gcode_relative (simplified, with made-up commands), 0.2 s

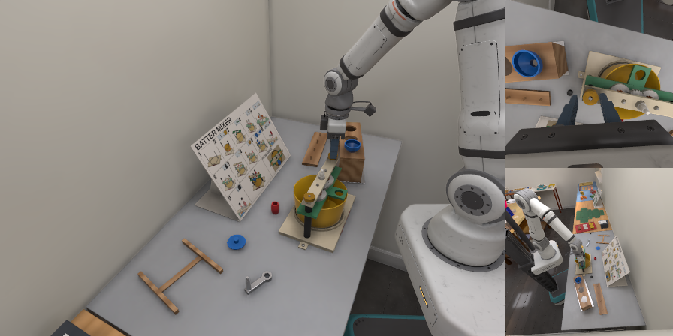R 311 -313 183, 0 0 -100, 13 99 0, 39. Base. Camera 469 514 741, 9 -80 -60, -100 -7 -7

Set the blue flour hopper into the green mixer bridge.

G91 G1 X-18.8 Y-25.5 Z17.6 A0.0 B0.0 C-2.1 S38.8
